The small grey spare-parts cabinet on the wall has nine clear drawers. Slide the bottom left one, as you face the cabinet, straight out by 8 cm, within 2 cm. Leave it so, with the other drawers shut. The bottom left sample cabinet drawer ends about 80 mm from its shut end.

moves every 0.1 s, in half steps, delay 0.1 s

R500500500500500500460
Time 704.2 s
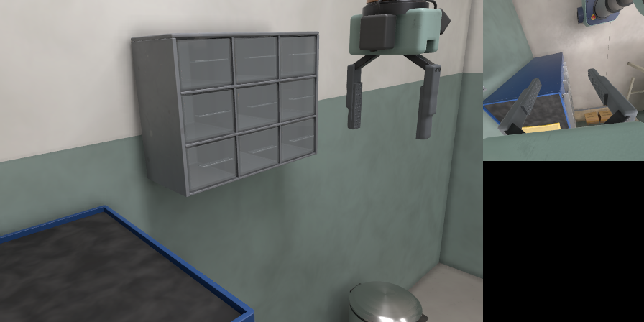C517 R545528363500600500565500424080e603404324

R494504506503500503460
R484514518510500509460
R469526534518500516500
R453540551528500523460
R443546562533500529476
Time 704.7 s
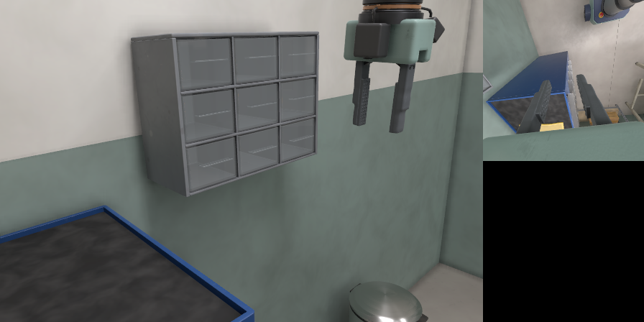C517 R541532367493599508565511425040e600405324

R438550567536500532500
R437548571538500533500
R436546573540500533500
R434544572540500533500
R434542572540500535500
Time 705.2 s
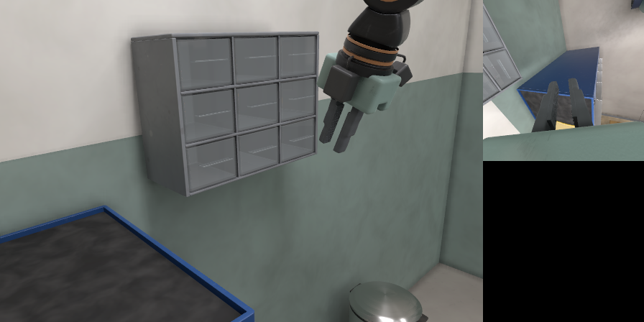C517 R528542381472590533559544432016e588413323

R434540572540500535500
R434538572540500535500
R435534570540500533500e413588484
R435532570540500533500e416596489
R436528573540500533500e418604494
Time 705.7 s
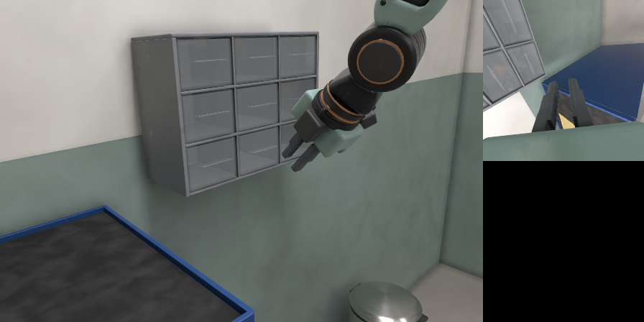C517 R514550396453569555545573448016e570429320

R437528575540500533500e420614494
R436524573540500535500e424622496
R434520572540500535500
R434516572540500535500
R434512574538500533500
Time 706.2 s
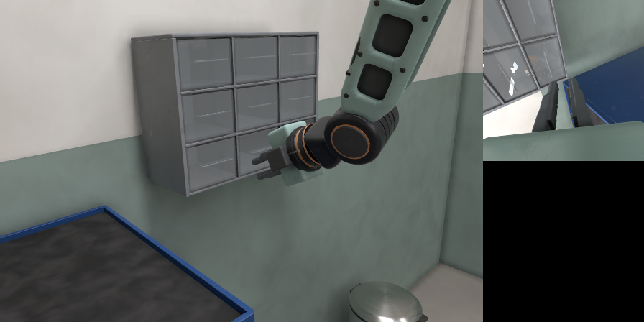C517 R501555411440539570525592470016e555453319

R441506570538500533500
R448498561538500533500
R460494550537500530500e477608520
R467492538530500526500
R480494525521500519500
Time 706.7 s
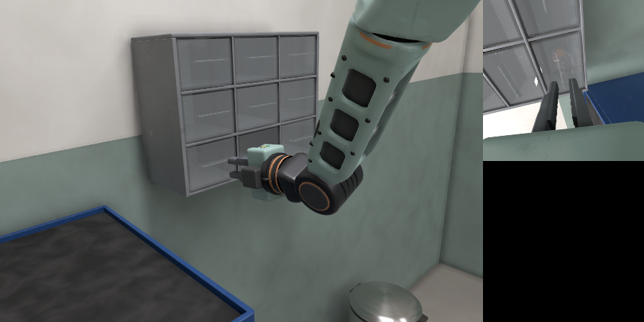C517 R490555423435507576505600495016e549476323

hold
hold
hold
hold
R492498512
R483496522
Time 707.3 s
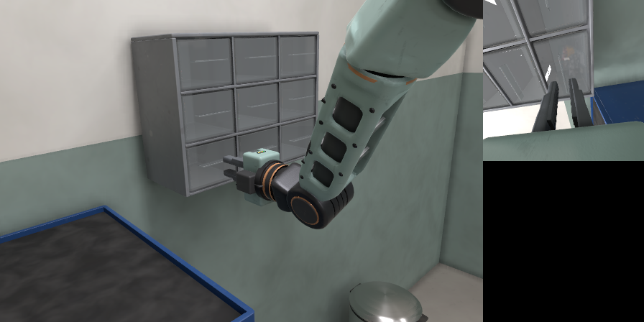C517 R489554425435500576500600500016e548481324

R476496532
R471498533
R475498528
R483498522
hold
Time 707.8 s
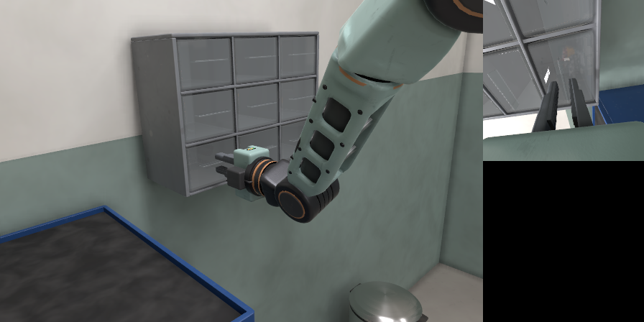C517 R484554431435500576500600500016e549484328

R496500505
hold
R500500500500500500484
hold
hold
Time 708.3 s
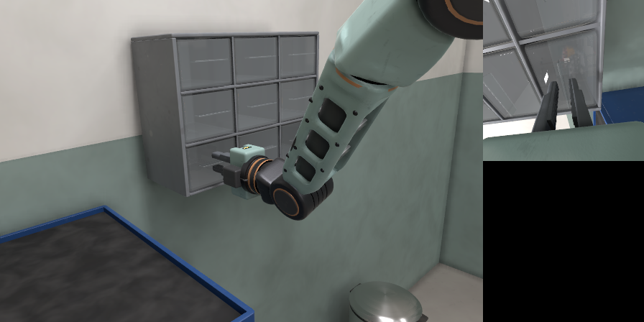C517 R483554432435500576500600500015e549484328

hold
hold
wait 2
R507496490
R517496480
R532496464
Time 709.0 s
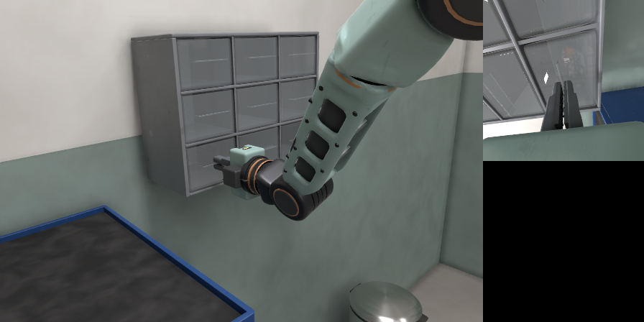C517 R484554431435500576500600500003e549484328

R543496448
R550496440
R549496442
R542496450e500474466
R536496459e501480477
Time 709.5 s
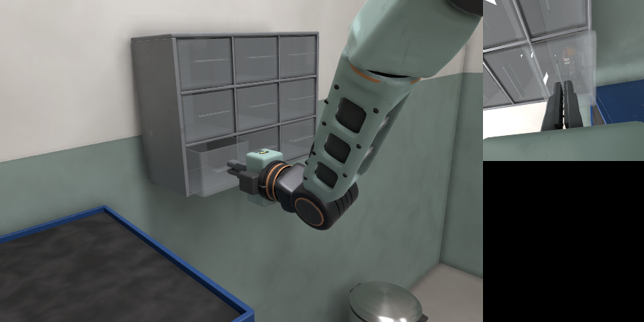C517 R492554421435500576500600500003e548479320

R523496473
R513496483500500500510
hold
hold
hold
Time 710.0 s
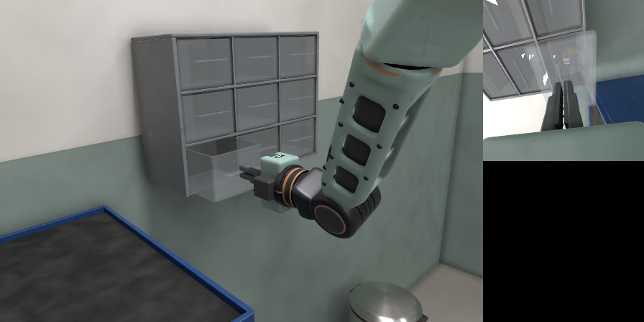C517 R496554416435500576500600500008e548477318

R502502501
hold
hold
hold
R515500484
R529500465500500500524
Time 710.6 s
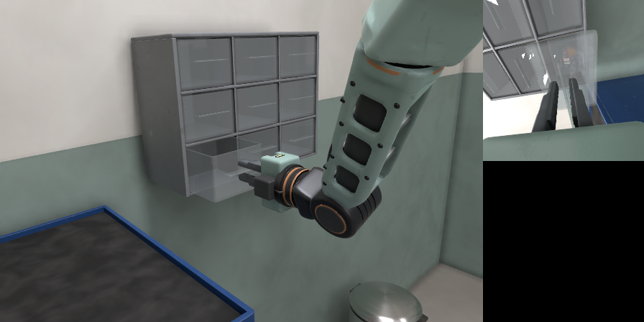C517 R496554416435500576500600500016e548477318

R552498439
R565498424
R568498422
R560500433e502482459
R541498456
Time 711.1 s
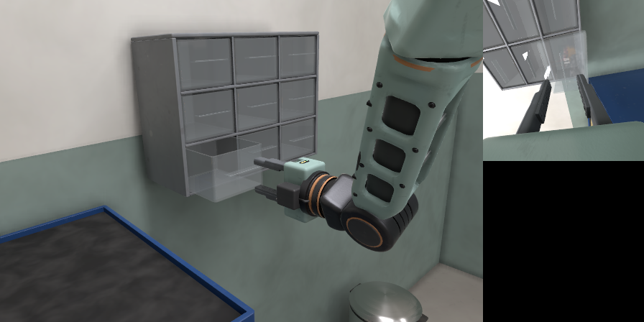C517 R507554404435500576500600500040e548473308

hold
hold
R502500499
hold
hold
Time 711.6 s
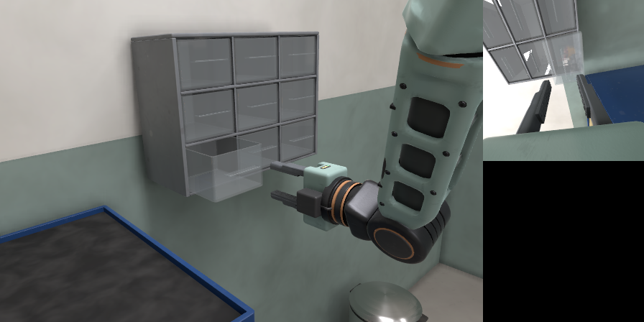C517 R511554399435500576500600500040e549472307

hold
hold
hold
hold
hold
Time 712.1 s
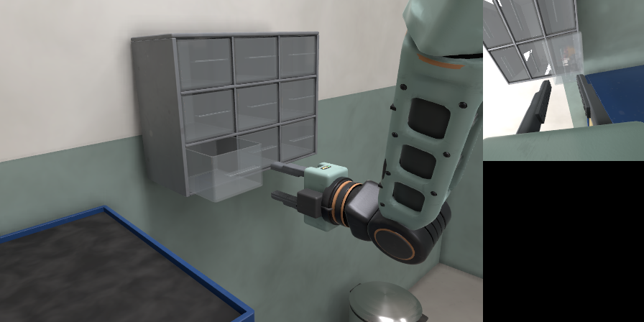C517 R511554399435500576500600500040e549472307

done
